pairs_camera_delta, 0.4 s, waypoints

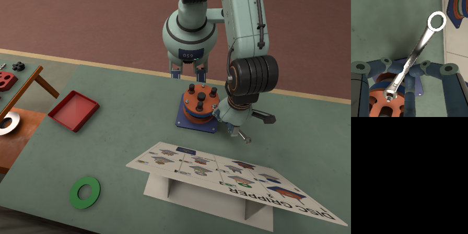R 181 22 558, 11 42 90, -83 53 -14, 8, tips 0 -19 133, 7 4 132, -7 5 132. Base. Camera 614, -2 -48 -88

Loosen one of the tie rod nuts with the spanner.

position x=-4 y=-2 z=+2 grip=-8 thumb thumb_x=+0 thumb_y=+4 thumb_z=-2 index index_x=-4 index_y=-3 index_z=-3 middle middle_x=+3 middle_y=-3 middle_z=-3
